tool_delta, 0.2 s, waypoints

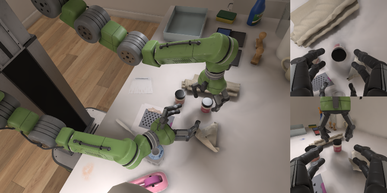R 72 659 359, 78 22 58, 59 0 -80, 75, tips 18 -46 147, 18 45 147, -18 45 146, -18 -45 146. L 162 661 434, 0 100 0, 63 0 -78, 70, tips 18 44 146, 18 -42 146, -18 -42 146, -18 43 146. Camera 736, -10 81 57, 99 12 0

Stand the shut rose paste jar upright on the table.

R500500500t500500500i500501500m500500500r500500500 L505498468498500500499t500499501i500499501m500499501r500500501
